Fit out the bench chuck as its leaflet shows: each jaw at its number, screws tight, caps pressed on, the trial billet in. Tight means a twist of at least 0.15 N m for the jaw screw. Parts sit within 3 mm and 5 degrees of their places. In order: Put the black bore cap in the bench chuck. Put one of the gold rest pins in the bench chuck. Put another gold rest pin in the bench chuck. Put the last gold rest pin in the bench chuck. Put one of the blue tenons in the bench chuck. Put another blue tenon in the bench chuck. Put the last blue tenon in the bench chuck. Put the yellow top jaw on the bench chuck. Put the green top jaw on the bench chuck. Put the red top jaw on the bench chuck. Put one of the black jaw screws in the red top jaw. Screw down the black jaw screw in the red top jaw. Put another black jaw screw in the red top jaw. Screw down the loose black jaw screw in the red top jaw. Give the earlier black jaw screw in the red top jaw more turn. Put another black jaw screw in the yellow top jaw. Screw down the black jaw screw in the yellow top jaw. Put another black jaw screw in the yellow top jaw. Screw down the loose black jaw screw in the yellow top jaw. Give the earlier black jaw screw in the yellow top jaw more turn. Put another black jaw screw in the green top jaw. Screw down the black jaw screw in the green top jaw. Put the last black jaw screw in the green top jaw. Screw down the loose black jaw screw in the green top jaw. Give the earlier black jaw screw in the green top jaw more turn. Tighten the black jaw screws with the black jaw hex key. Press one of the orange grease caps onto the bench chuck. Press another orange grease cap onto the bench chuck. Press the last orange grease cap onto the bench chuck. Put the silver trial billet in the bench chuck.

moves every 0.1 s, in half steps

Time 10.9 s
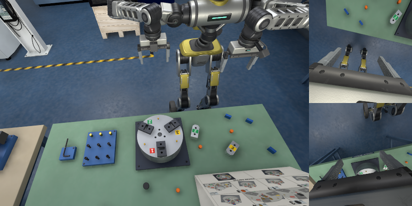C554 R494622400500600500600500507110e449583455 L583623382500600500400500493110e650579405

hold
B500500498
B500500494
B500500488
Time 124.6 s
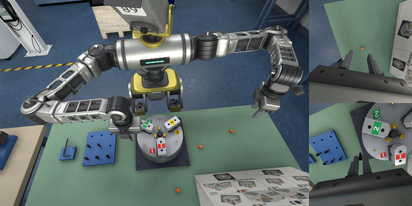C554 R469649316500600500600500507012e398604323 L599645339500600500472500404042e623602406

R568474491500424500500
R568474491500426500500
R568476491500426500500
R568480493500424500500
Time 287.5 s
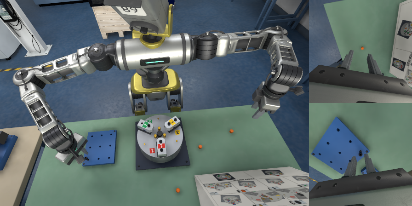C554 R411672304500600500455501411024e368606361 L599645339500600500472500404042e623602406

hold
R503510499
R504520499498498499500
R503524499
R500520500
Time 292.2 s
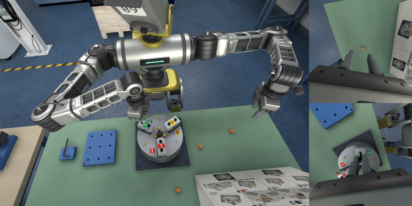C554 R477644336500600500514500599011e410604317 L598645339500600500472500404042e623602406

hold
hold
R501502498498500499500
R499504497494500500500e500492500
R498506499
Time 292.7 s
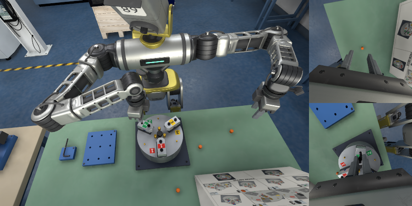C554 R477645335500600498514502599011e409603317 L599645339500600500472500404042e623602406

R500508500
R500512500
R500516500
R500520500
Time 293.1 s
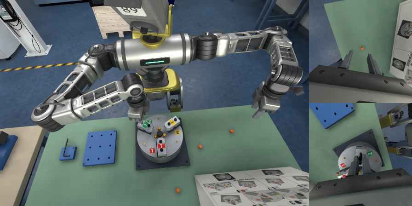C554 R477647335500600497514503599011e409604317 L599645339500600500472500404042e623603406

R500524500
R500522500
R499518502
R500514500
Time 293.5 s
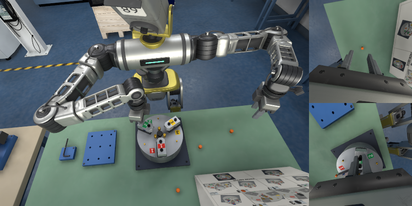C554 R477652335500600497514503599011e409607317 L599645339500600500472500404042e623603406

R500512500
hold
R500502500
hold
hold
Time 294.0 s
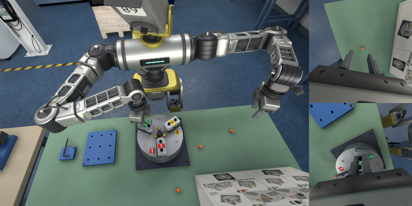C554 R477653335500600497514503599011e409608317 L599645339500600500472500404042e623603406

R500502500501546498500
R500502500501592498500
R500502500499612497500
R500502500499614497500
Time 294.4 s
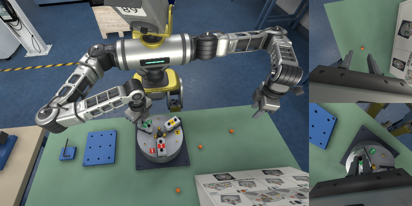C554 R477653335499600497570503571011e409609317 L599645339500600500472500404042e623603406

R500502500499614496500
R500502500499614496500
R500502500499614496500e496500501
R500502500499614496500
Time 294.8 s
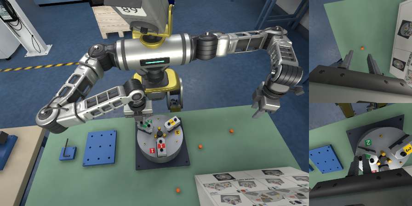C554 R477653335500600497600500495011e409609317 L599645339500600500472500404042e623603406

R500502500499614496500
R500502500499614496500
R500500500499614496500
R500500500499614496500
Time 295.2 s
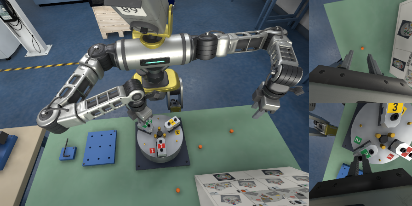C554 R477653335500600497563498422011e409610318 L599645339500600500472500404042e623603406

R500500500499614496500e500492500
R500500500499612496500e498472499
R500500500499612496500
R500500500499612497500
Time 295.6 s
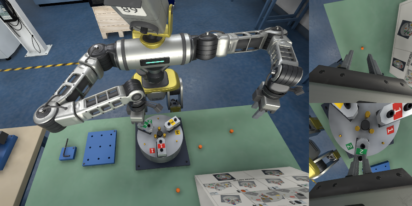C554 R477653335500600497485497401011e408607317 L599645339500600500472500404042e623602406

R500500500499612497500
R500500500499612496500e502496501
R500500500499612496500
R500500500499614496500
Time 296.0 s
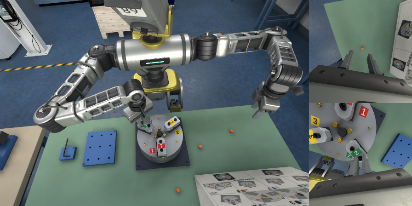C554 R477653335500600497417498445011e408607317 L599645339500600500472500404042e623603406

R500500500499614497500
R500500500499612497500
R500500500501612496500
R500500500499614496500
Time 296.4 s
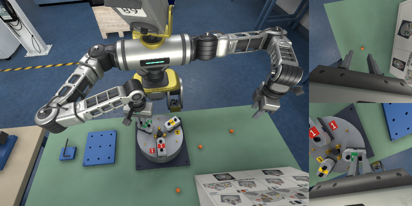C554 R477654335500600497403501525011e409608317 L599645339500600500472500404042e623603406

R500500500499614496500
R500500500499604497500
R500500500501566498500
hold
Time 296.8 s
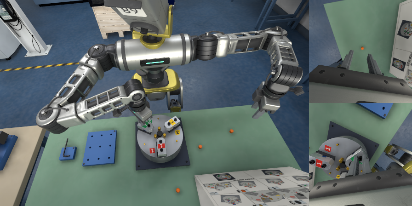C554 R477654335499600497435502576011e409609317 L599645339500600500472500404042e623603406

R500500500501504498500
hold
R500500500500500500510
R500500500500500500508
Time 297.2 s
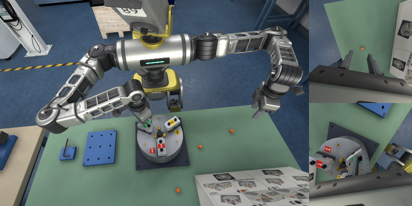C554 R477654335500600498435502576022e409609317 L599645339500600500472500404042e623603406

hold
hold
R500500500500498500500
R500500500502484501500
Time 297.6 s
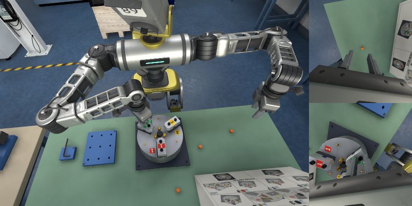C554 R477654335500600498434502575019e409609317 L599645339500600500472500404042e623603406

R500502500504466499500
R500502500504436499500e495492503
R500500500502408501500
R500500500499396502500
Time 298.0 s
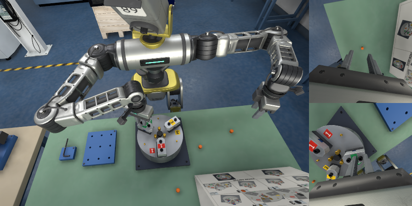C554 R477654335500600500405500531019e408608318 L599645339500600500472500404042e623603406

R500500500500394500500
R500500500500394500500
R500500500500392500500
R500500500500392500500
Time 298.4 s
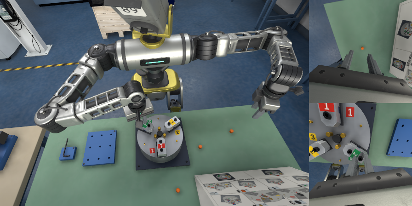C554 R477654335500600500411500454019e408609318 L599645339500600500472500404042e623603406

R500500500500394500500
R500500500500394500500
R500500500500392500500
R500500500500392500500
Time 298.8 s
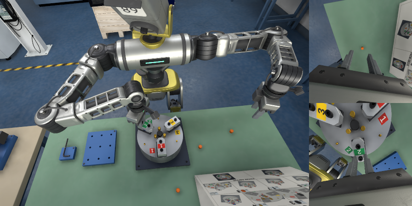C554 R477654335500600500471500404019e408609318 L599645339500600500472500404042e623603406

R500500500500394500500
R500500500500394500500e500492500
R500500500500392500500
R500500500500392500500
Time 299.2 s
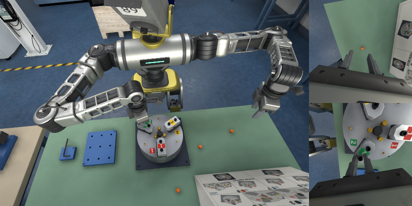C554 R477654335500600500548500412019e408608318 L599645339500600500472500404042e623603406

R500500500500394500500
R500500500499394502500
R500500500499394502500
R500500500502392501500
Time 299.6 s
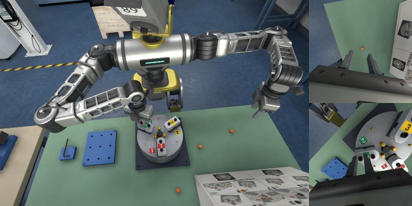C554 R477654335500600499596500472019e408608318 L599645339500600500472500404042e623603406

R500500500502392501500
R500500500500394500500
R500500500500394500500
R500500500500394500500e500490500
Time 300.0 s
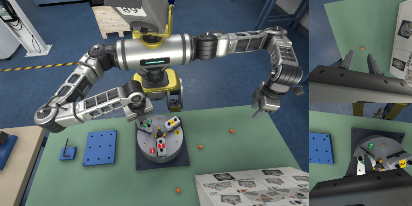C554 R477654335500600500587500549019e408608318 L599645339500600500472500404042e623603406

R500500500500394500500
R500500500500392500500
R500500500500396500500
R501500498500422500500
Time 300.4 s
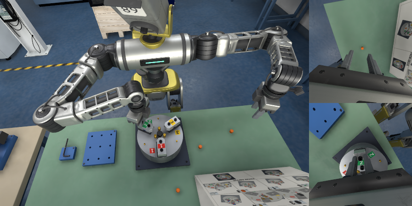C554 R478654335500600500530500595019e408607318 L599645339500600500472500404042e623603406

R501500498500450500500
R500500500499476502500
hold
R500500500500500500500
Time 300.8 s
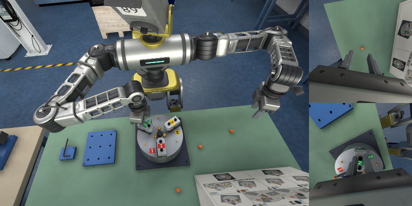C554 R478654335500600500514500599019e408607317 L599645339500600500472500404042e623603406

R500500500500500500480
hold
hold
hold
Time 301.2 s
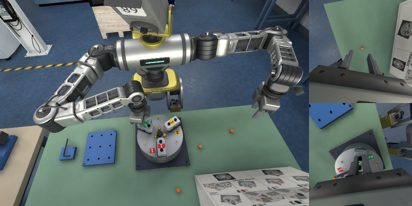C554 R478654335500600500514500599012e408607317 L599645339500600500472500404042e623603406

R500500500500508500500
R500500500500546500500
R500500500500588500500
R500500500500610500500
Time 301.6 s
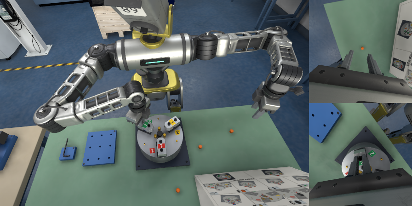C554 R477654335500600500555500584012e408607317 L599645339500600500472500404042e623603406

R500500500500612500500
R500500500498612499500
R500500500498614499500
R500500500500614500500e500496500
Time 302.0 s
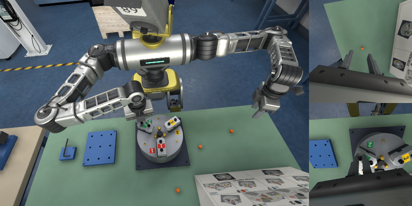C554 R477654335500600500599500515012e408608318 L599645339500600500472500404042e623603406

R500500500501612498500
R500500500498612499500
R500500500500614500500
R500500500500614500500
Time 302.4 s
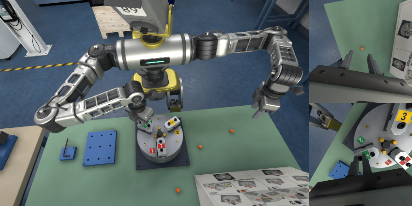C554 R477654335500600500577500437012e408608318 L599645339500600500472500404042e623603406

R500500500500612500500
R500498500498612499500
R500498500498614499500e500494500
R500498500500614500500
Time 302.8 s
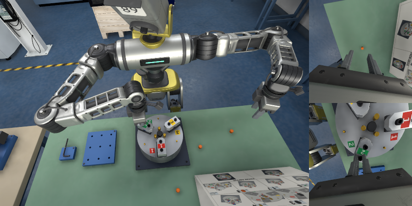C554 R477654335500600500505500400012e408608318 L599645339500600500472500404042e623602406

R502498501500612500500
R500498500498612499500
R500498500498614499500
R501498498500614500500
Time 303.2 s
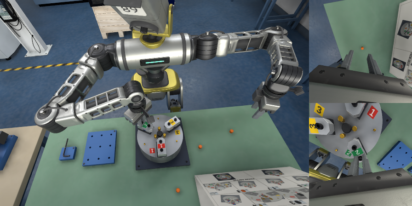C554 R477654335500600500429500430012e408609318 L599645339500600500472500404042e623602406

R501498498500612500500
R501498498498612499500e498498499
R501498498498614499500
R501498498500614500500
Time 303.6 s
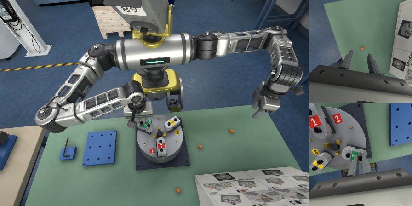C554 R477654335500600500400500506012e408609318 L599645339500600500472500404042e623602406

R501498498500614500500
R501498498500612500500e498494499
R501498498498604499500
R500498500497568501500
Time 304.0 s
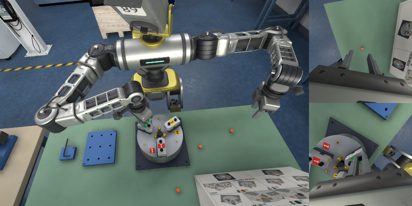C554 R477654335500600500432500574012e408609318 L599645339500600500472500404042e623602406

hold
R500498500500504500500
hold
R500498500500500500510
R500498500500500500508
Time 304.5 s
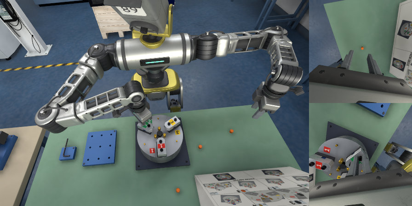C554 R477654335500600500436500577019e408609318 L599645339500600500472500404042e623602406

hold
hold
R500500500500492500500
R500500500500454500500
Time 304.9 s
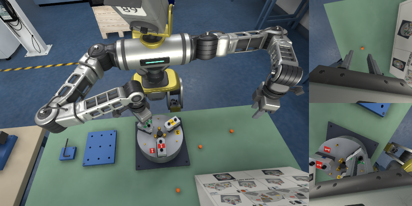C554 R478654335500600500435500576020e408609318 L599645339500600500472500404042e623602406

R500500500500414500500
R500500500502394501500
R500500500502390501500
R500500500500390500500
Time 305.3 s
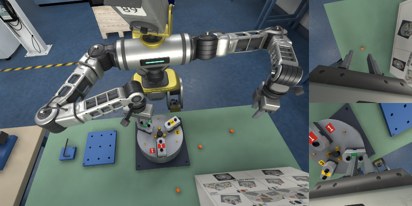C554 R478654335500600500401500515020e408609318 L599645339500600500472500404042e623602406

R500500500500390500500
R500500500500390500500
R500500500500392500500
R500500500500392500500
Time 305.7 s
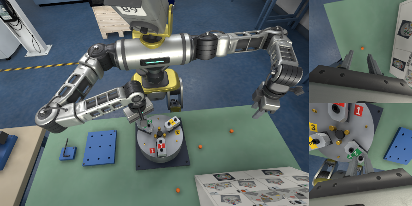C554 R478654335500600500421500438020e408609318 L599645339500600500472500404042e623602406

R500500500500390500500
R500500500500390500500e498492499
R500500500500390500500
R500500500500390500500
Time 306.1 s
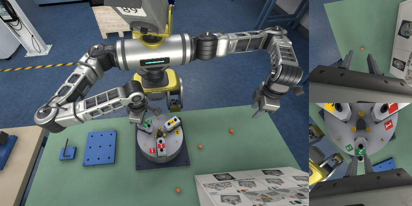C554 R477654335500600500491500400020e408608318 L599645339500600500472500404042e623603406

R500500500500390500500
R500500500500390500500
R500500500502390501500
R500500500502392501500
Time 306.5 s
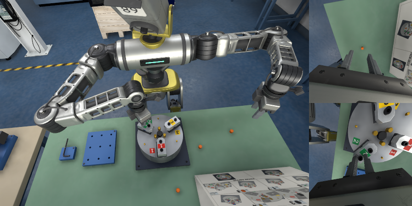C554 R477654335500600500566500425020e408608318 L599645339500600500472500404042e623603406

R500500500500392500500
R500500500500390500500
R500500500500390500500e500494500
R500500500500390500500
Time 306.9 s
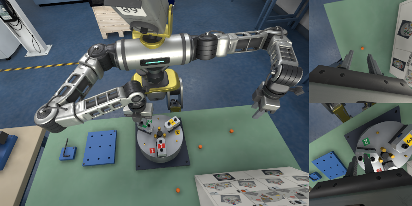C554 R478654335500600500600500496020e408608318 L599645339500600500472500404042e623603406

R500500500500390500500
R500500500500390500500
R500500500500396500500
R500500500500420500500
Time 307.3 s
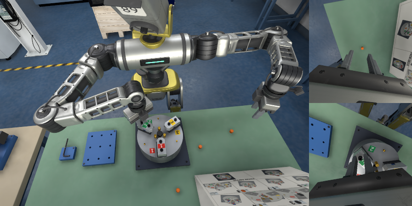C554 R478654335500600500572500569020e408608318 L599645339500600500472500404042e623602406

R500500500500450500500
R500500500499476502500
hold
hold
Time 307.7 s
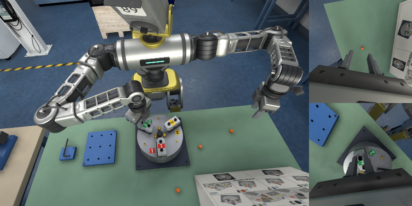C554 R478654335500600500554500584020e408608317 L599645339500600500472500404042e623602406

R500500500500500500480
hold
R500500500
hold
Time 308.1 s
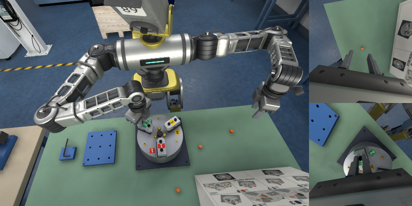C554 R477654335500600500554501584011e408608317 L599645339500600500472500404042e623602406

R500500500501508498500
R500500500501546498500
R500500500500588500500
R500500500500610500500e498494499
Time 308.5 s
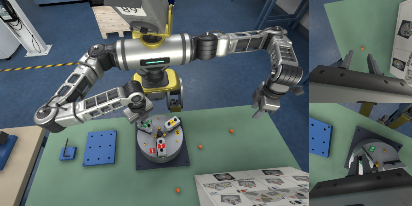C554 R477654335500600500585500553011e408608318 L599645339500600500472500404042e623602406

R500500500500612500500
R500500500500612500500
R500500500500614500500
R500500500500614500500
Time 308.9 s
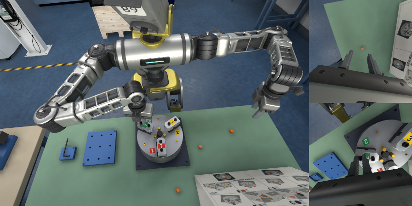C554 R477654335500600500596500473011e408608318 L599645339500600500472500404042e623602406

R500500500500612500500
R500500500500612500500
R500500500498614499500
R500500500498614499500e498496499
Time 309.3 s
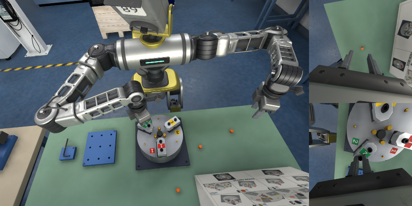C554 R477654335500600500544500410011e408609318 L599645339500600500472500404042e623602406

R500500500500612500500
R500500500500612500500
R500500500500614500500
R500500500500614500500
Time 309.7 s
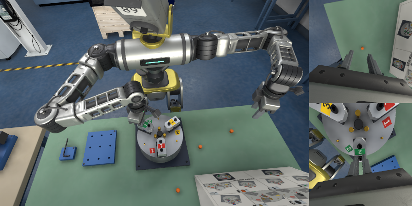C554 R477654335500600500463500407011e408609318 L599645339500600500472500404042e623603406

R500500500498612499500
R500500500498612499500
R500498500500614500500e498496499
R500498500500614500500
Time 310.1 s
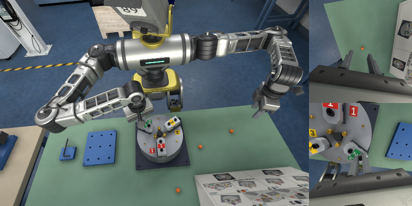C554 R477654335500600500406500466011e408609318 L599645339500600500472500404042e623603406

R500498500500612500500
R500498500500612500500
R500498500500614500500
R500498500500614500500
